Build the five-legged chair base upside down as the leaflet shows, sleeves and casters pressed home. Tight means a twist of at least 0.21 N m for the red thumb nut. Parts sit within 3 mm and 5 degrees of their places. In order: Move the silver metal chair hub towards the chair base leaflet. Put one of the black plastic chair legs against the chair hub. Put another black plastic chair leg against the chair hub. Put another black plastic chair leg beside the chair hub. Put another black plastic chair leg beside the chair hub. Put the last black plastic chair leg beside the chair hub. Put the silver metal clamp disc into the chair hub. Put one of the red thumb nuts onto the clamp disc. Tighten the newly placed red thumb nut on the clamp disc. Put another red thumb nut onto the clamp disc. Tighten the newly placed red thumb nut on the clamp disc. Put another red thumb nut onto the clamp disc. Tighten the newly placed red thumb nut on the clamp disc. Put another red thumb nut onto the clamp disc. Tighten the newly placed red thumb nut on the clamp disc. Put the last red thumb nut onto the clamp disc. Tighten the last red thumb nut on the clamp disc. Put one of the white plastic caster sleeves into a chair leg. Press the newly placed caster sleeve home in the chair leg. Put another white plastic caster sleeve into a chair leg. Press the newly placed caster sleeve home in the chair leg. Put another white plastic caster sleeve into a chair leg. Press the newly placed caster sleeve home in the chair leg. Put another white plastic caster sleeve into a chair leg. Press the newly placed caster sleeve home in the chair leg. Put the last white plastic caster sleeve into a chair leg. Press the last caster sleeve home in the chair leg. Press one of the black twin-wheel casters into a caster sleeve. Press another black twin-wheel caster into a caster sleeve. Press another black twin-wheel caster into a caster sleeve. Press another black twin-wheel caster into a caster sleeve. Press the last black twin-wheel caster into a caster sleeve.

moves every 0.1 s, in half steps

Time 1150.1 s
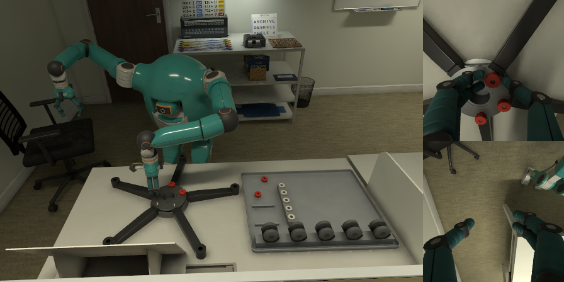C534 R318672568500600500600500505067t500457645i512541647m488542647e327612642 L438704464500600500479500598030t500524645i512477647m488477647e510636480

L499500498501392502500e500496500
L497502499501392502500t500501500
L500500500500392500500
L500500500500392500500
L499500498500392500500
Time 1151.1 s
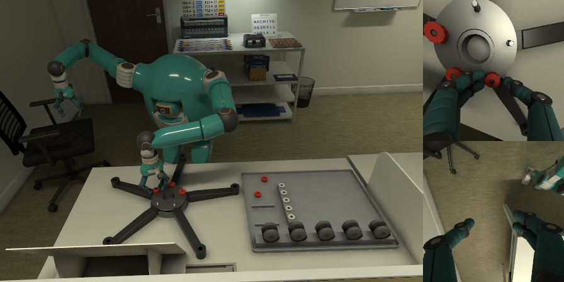C534 R318672568500600500600500505067t500457645i512541647m488542647e327612642 L438704463500600500423500436032t500525645i512476647m488476647e511636480

L502500499500392500500
L500500500500392500500e500496500
L502500499501392502500
L502500499501392502500
L503500501500392500500
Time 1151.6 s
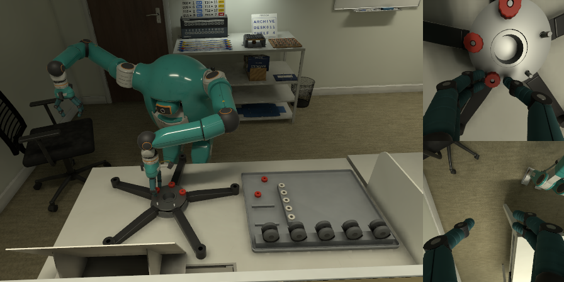C534 R318672568500600500600500505067t500457645i512541647m488542647e327612642 L439704463499600500515500401032t500525645i512476647m488476647e511636480

L501500502500392500500
L500500500501390502500e497496499
L500500500501392502500
L500500500501392502500
L501500502503400501500
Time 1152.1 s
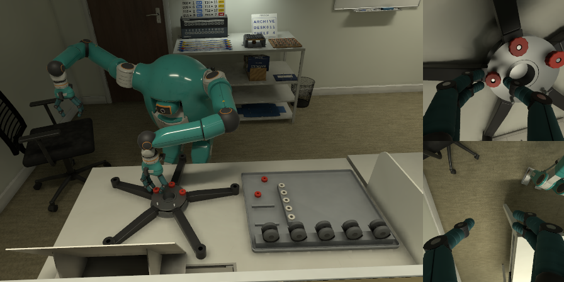C534 R318672568500600500600500505067t500457645i512541647m488542647e327612642 L439704463499600499592500462032t500525645i512476647m488476647e511636480

L501500502502438499500
L500500500500478500500
hold
L500500500500500500500
hold
Lt500496500i500504500m500504500
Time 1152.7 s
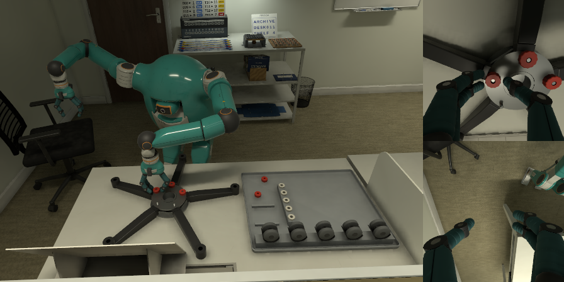C534 R318672568500600500600500505067t500457645i512541647m488542647e327612642 L439704463500600500599500489032t500525645i512476647m488476647e511636480

Lt500495500i500505500m500505500
L500500500500502500500t500495500i500505500m500505500
Lt500495500i500505500m500505500
L499500498500504500500t500500499i500505500m500505500
L499500498500506500500t500501500i500501500m500505500
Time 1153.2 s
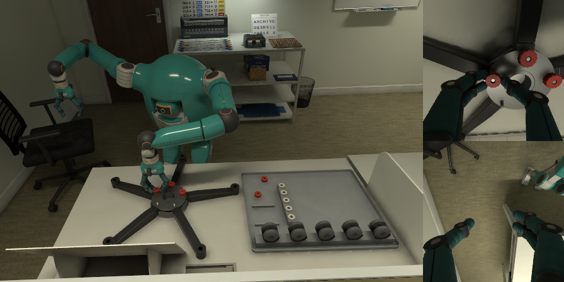C534 R318672568500600500600500505067t500457645i512541647m488542647e327612642 L439704463500600500599500486022t500521646i512482647m488482647e511636480

L500500500500510500500t500489496i500507497m500507497
L500500500500524500500t500478491i500514494m500513494
L500500500500542500500t500471486i500520491m500519491
L500500500500570500500t500473487
L498502501499592498500i500520491
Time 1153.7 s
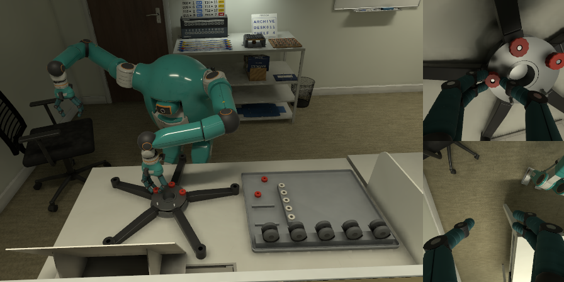C534 R318672568500600500600500505067t500457645i512541647m488542647e327612642 L439705463500600500584500446017t500518645i512483646m488484646e511637480

L498502501499602498500m500519492
L500504500500606500500e500494500
L500504500500606500500
L500506500499606498500
L500508500499606498500
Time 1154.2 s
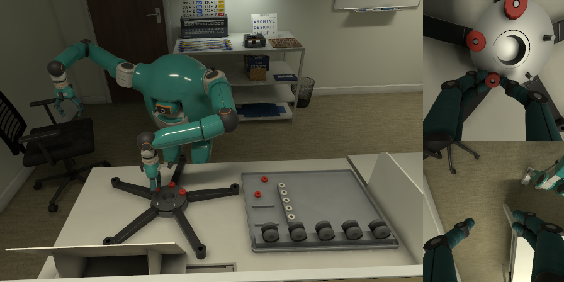C534 R318672568500600500600500505067t500457645i512541647m488542647e327612642 L438705463500600500501500400017t500518645i512483646m488484646e511636480

L500508500500604500500
L500508500500604500500
L500508500499604498500
L500508500499604498500
L500508500500606500500e500496500
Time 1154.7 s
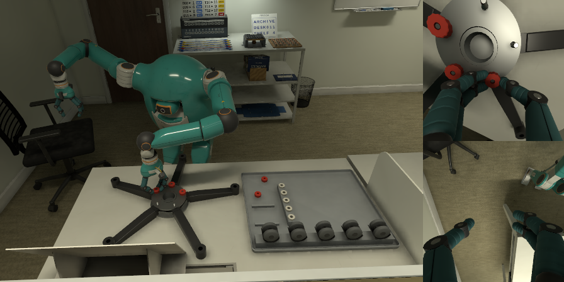C534 R318672568500600500600500505067t500457645i512541647m488542647e327612642 L438705463500600501417500444017t500518644i512483646m488484646e510637480

L502508499500606500500
L502508499497606499500
L500508500497604499500
L502508499500604500500
L502508499500606500500
